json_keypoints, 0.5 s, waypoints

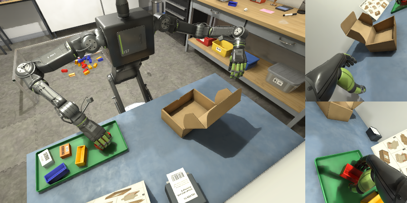R 408 -354 39, -1 0 -100, 83 56 -1, 58, tips 15 11 124, 21 83 125, 4 84 125, -12 84 121, -28 86 110. L 453 454 154, 14 -11 -98, -76 63 -17, 80, tips 15 1 124, 21 -94 126, 4 -95 125, -13 -95 121, -28 -96 106. Base. Camera 901 -298 760, -60 30 -74, 49 87 -4
{"right": {"points": [409.2, -353.1, 158.9, 375.8, -375.2, 39.3, 440.2, -331.9, 38.5], "thumb": [15.3, 10.9, 124.1], "index": [20.7, 83.1, 125.2], "middle": [4.3, 83.9, 125.0], "ring": [-12.3, 84.2, 121.4], "little": [-27.6, 85.6, 109.6]}, "left": {"points": [436.5, 466.5, 271.8, 414.9, 485.1, 145.0, 490.4, 422.0, 162.2], "thumb": [15.0, 0.6, 124.3], "index": [21.0, -94.0, 125.6], "middle": [3.7, -94.7, 125.4], "ring": [-12.6, -95.2, 121.5], "little": [-27.6, -95.9, 106.4]}, "base": [0.0, 0.0, 0.000]}

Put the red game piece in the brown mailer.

{"right": {"points": [408.5, -352.5, 150.7, 378.7, -372.5, 31.1, 436.3, -333.6, 30.4], "thumb": [15.3, 16.8, 124.1], "index": [20.7, 77.2, 125.2], "middle": [4.3, 77.9, 125.0], "ring": [-12.3, 78.2, 121.4], "little": [-27.6, 81.6, 109.6]}, "left": {"points": [436.4, 466.7, 271.7, 414.9, 485.2, 144.9, 490.4, 422.1, 162.2], "thumb": [15.5, 0.7, 124.6], "index": [21.0, -93.8, 125.4], "middle": [3.7, -94.2, 125.5], "ring": [-12.6, -95.0, 121.5], "little": [-27.6, -96.0, 106.2]}, "base": [-0.3, 0.2, 0.000]}
